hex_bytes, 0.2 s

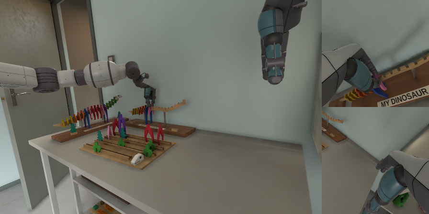R 233 11 357, 0 100 0, 51 0 86, 119, tips 21 -14 152, 30 130 154, 6 130 155. L -79 178 1079, 1 100 3, -52 3 -85, 1, tips 21 -43 153, 24 -73 154, 9 -56 78. Base. Camera 338, -1 18 98, 100 6 0

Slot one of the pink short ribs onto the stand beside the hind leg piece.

8008008008008008000008008008008008008008008008007FB8037E9800800800FFF7E389F8327E7751843800800800800800800
